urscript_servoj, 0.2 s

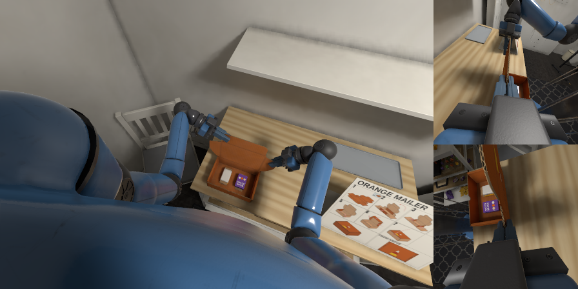R joints 1 10 97 37 -110 -78, 472 -94 176, -10 57 -81, 99 2 -10, 6. L joints 17 11 92 71 -112 -80, 477 131 251, -3 -93 -37, -100 0 9, 7. Torso joints 785. Base. Camera 92 25 898, 45 18 -87, 37 -93 0
servoj([0.0141, 0.1735, 1.6880, 0.6524, -1.9120, -1.3680]) # right
rq_move(238) # right
servoj([0.2936, 0.1847, 1.5994, 1.2402, -1.9478, -1.3882]) # left
rq_move(237) # left
set_torso([0.785])
set_base([0.000, 0.000, 0.0000])

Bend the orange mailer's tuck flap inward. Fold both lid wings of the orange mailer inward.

servoj([0.0153, 0.1723, 1.6903, 0.6525, -1.9124, -1.3685]) # right
rq_move(255) # right
servoj([0.3099, 0.1214, 1.6761, 1.2420, -1.8941, -1.5637]) # left
rq_move(254) # left
set_base([0.000, 0.000, -0.0001])
